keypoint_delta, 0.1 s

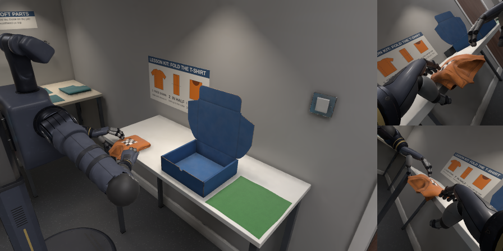R -284 724 1044, 0 79 62, -1 -62 79, 71, tips 15 4 124, 21 89 125, 4 90 125, -13 90 122, -27 92 108. L -397 719 1228, 69 73 4, -72 69 -5, 84, tips 15 3 124, 21 -96 125, 4 -96 125, -12 -97 122, -27 -94 107. Base. Camera 1549, 1 44 90, 100 -1 0

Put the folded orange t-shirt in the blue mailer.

R500500500500503497500497504t500500500i500500500m500500500r500501500l500500500 L505499497497503499504497500t500499500i500500500m500500500r500500500l499497498 B500500500
